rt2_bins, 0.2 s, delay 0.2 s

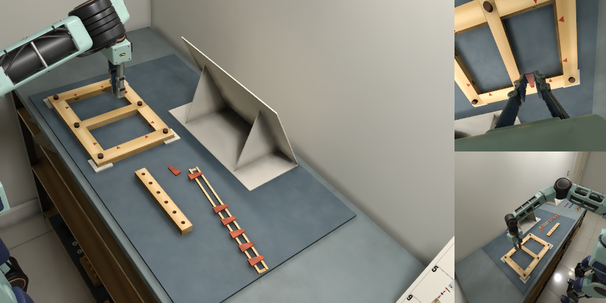R 549 281 78, 0 0 -100, 0 100 0, 20. Base. Camera 11 -841 974, 50 54 -68, 79 -61 10

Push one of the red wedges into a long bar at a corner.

0 127 137 112 128 128 129 221 128 128 128
